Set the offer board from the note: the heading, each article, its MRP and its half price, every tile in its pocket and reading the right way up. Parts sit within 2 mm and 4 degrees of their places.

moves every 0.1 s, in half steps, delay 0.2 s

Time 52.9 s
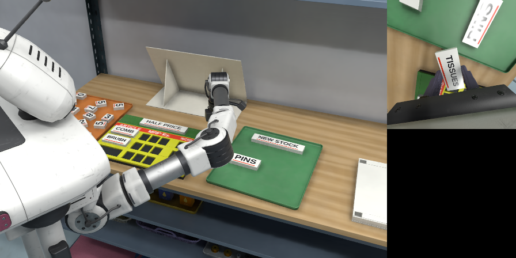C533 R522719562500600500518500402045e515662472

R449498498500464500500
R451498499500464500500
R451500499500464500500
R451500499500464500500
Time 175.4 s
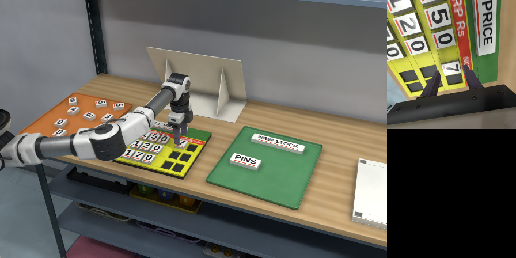C533 R488722568500600500538500592054e440671492

R443490561500522500500
R435494569500526500500
R431498574500528500500
R431500576500530500500
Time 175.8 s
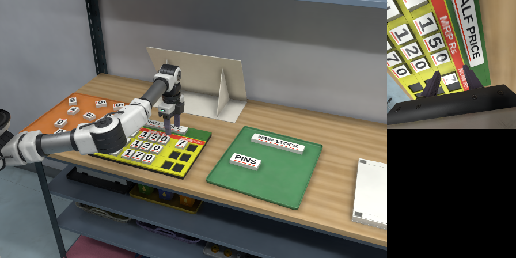C533 R479718578500600500549500587054e439668497

R431500576501528502500
R431500574501528502500
R429500574500528500500
R429500574500528500500
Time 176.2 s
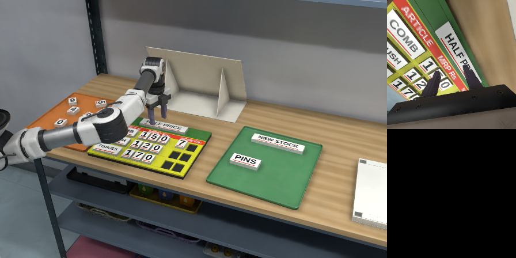C533 R464718594500600500567500574054e439666508

R431500574500528500500
R431500574500530500500
R431502576502530500500
R431504576502528500500
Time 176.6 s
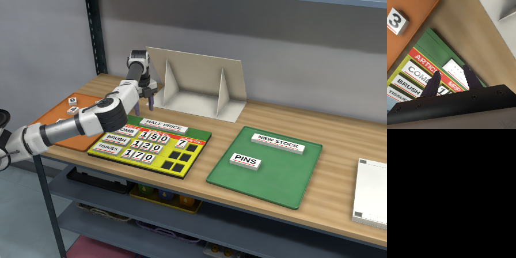C533 R449718611500600500581500558054e437665522

R431508574500528500500
R432512572500528500500
R435516569502526500500
R442516563502524500500
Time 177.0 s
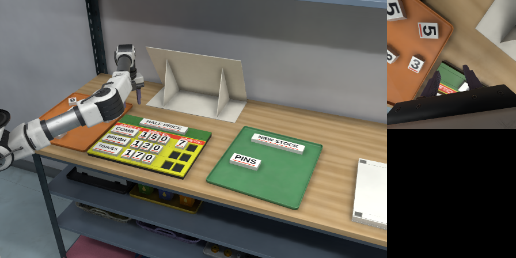C533 R434719627500600500592500538054e431664537

R454516549500518500500
R465514537500514500500
R478510524502510500500
R489506514
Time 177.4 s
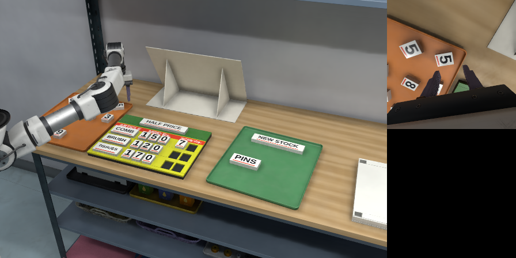C533 R421722641500600500598500521054e425666551

R497504505
R498502501500500500500
R500500500
hold
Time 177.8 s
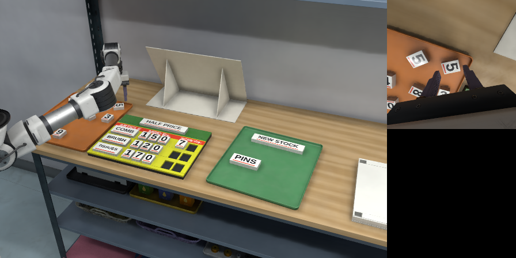C533 R418724644500600500599500517054e423667554

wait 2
R498508500
R498518500
R500524500
R502524500
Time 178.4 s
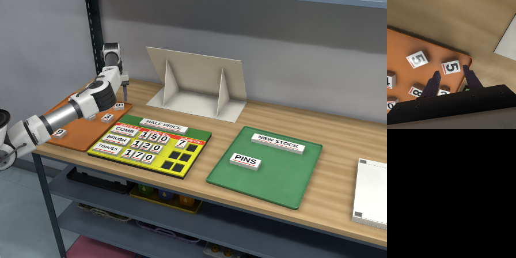C533 R418724644500600500599500517054e423667554

R500520500
R500514500
hold
R500502500
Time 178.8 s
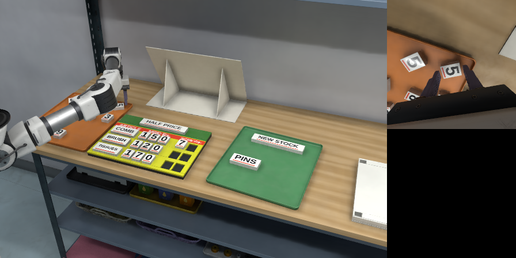C533 R418729644500600500599500517054e423670554

R500500500500500500481
hold
hold
hold
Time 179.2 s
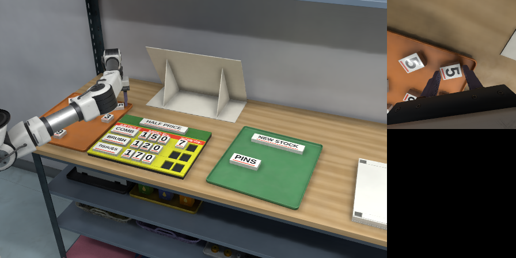C533 R418730644500600500599500517054e423670554

hold
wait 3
R500492500
R500484500
R500472500
